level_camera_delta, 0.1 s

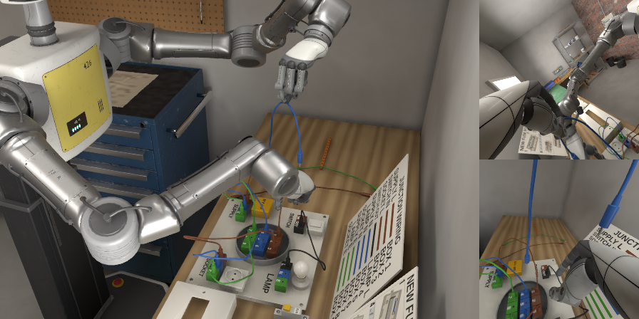R 92 765 942, -21 93 29, 80 0 60, 14, tips 15 30 134, 16 72 136, 7 47 80, -11 44 71. L 91 493 961, -19 94 -29, 51 35 79, 0, tips 19 -47 123, 20 -58 125, 7 -48 68, -11 -46 60. Base. Camera 966, -2 56 83, 100 3 0

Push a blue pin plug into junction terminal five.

R499500500500500500499t500500500i500499500m500500500r500500500 L500500500500500500501t502484492i502516490m500500500r500500500 B500500500
